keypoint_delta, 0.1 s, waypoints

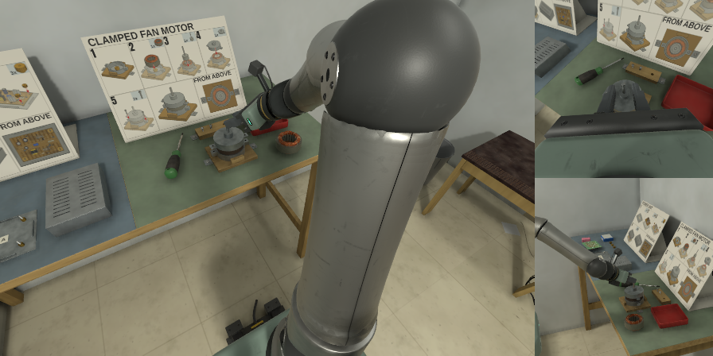R -89 408 580, -72 56 41, 49 -1 87, 30. Base. Camera 540, 0 74 67, 100 0 0

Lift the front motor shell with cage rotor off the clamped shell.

R501501499499500500499500500 B500500500
